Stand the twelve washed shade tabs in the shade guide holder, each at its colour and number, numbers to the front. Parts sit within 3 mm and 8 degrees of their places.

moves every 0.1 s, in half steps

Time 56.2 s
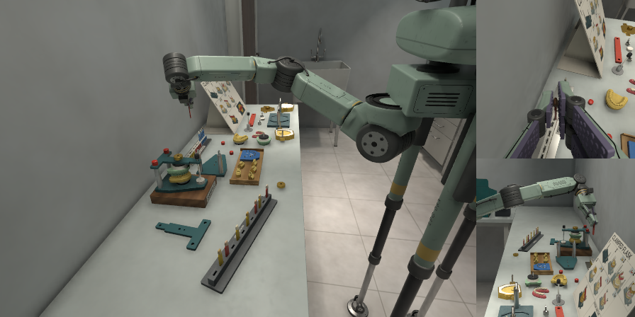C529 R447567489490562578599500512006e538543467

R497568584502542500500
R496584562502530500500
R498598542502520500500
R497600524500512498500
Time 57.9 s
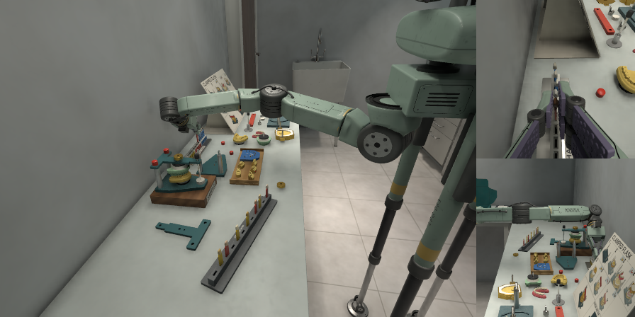C529 R447603508516562577598500480006e528563464

R500512500
R500512500
R500512500
R500512500
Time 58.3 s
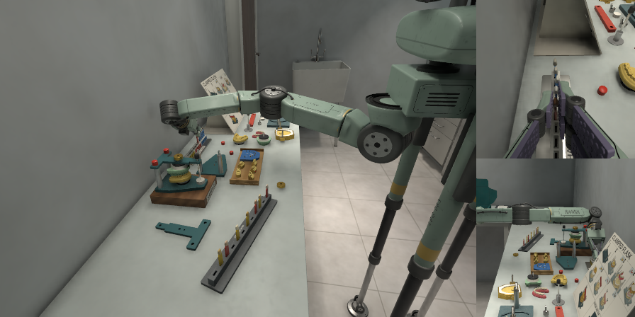C529 R447606508516562577598500480006e527564464

R500512500
R500510500
R500510500
R500510500
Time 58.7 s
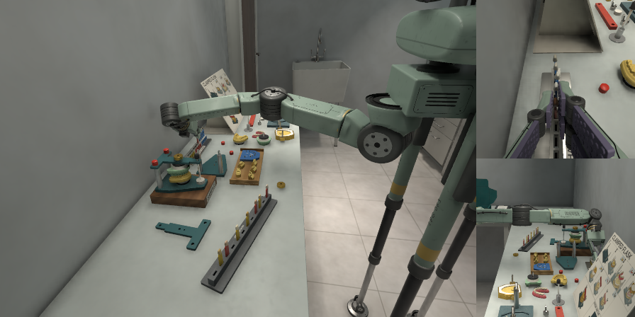C529 R447608508516562577598500480006e527565464

R500508500
hold
hold
R500500500500500500514
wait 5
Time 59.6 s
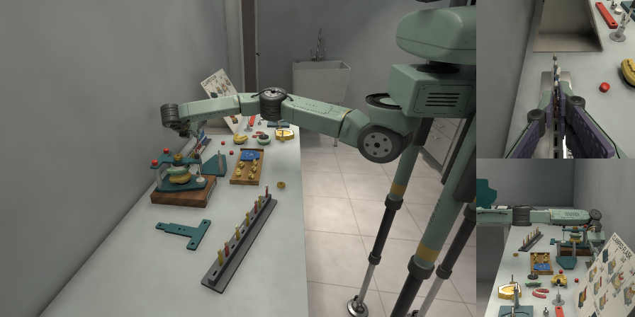C529 R447609508516562577598500480007e527566464

hold
hold
hold
hold
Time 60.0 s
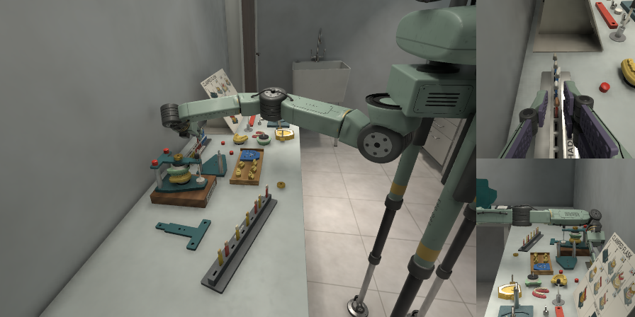C529 R447609508516562577598500480021e527566464

R500498500
R500490500
R500474500
R500450500
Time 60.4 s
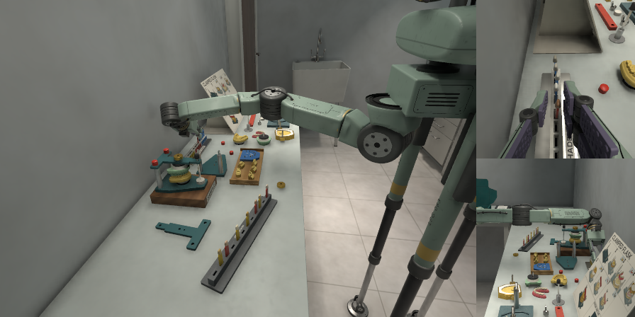C529 R447606508516562577598500480021e527565464

R498426496500496500500
R497408488500488500500
R495398480500480500500
R492404465498470500500
